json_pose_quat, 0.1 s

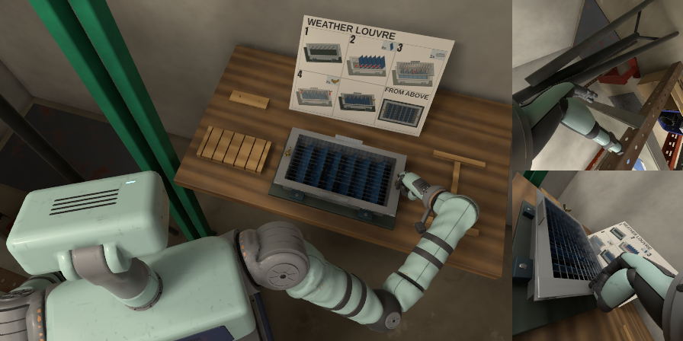R 171 -638 948, 32 6 -95, 93 18 33, 0, tips 18 37 68, 15 40 104, 5 37 63. L 341 206 739, -46 74 -49, -87 -27 40, 81, tips 13 10 103, 18 -89 104, 3 -90 105. Base. Camera -167 -179 1968, 44 -9 -89, -28 -96 -5
{"right": {"position": [0.171, -0.638, 0.948], "rotation": [0.105, 0.629, 0.759, 0.128], "gripper": 0.000, "thumb": [0.018, 0.037, 0.068], "index": [0.015, 0.040, 0.104], "middle": [0.005, 0.037, 0.063]}, "left": {"position": [0.341, 0.206, 0.739], "rotation": [0.135, -0.631, 0.588, 0.487], "gripper": 0.081, "thumb": [0.013, 0.010, 0.103], "index": [0.018, -0.089, 0.104], "middle": [0.003, -0.090, 0.105]}, "base": [0.000, 0.000, 0.000]}

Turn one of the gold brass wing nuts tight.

{"right": {"position": [0.187, -0.629, 0.949], "rotation": [0.105, 0.628, 0.760, 0.129], "thumb": [0.018, 0.037, 0.067], "index": [0.015, 0.039, 0.104]}, "left": {"rotation": [0.134, -0.631, 0.588, 0.487], "middle": [0.003, -0.089, 0.105]}}
